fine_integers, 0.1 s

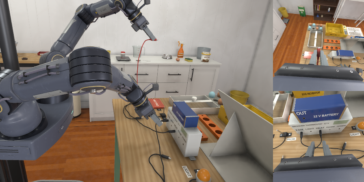R 574 -30 94, 65 9 -76, 13 -99 0, 26. L 549 235 422, 69 10 -72, 14 -99 0, 11. Base. Camera 429 -759 524, 5 93 -37, 100 -3 6
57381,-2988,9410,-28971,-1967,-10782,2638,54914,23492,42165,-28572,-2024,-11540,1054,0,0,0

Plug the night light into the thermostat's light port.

55855,-7840,9730,-28981,-1779,-10846,2638,54902,23511,42172,-28574,-2040,-11534,47,24,7,1
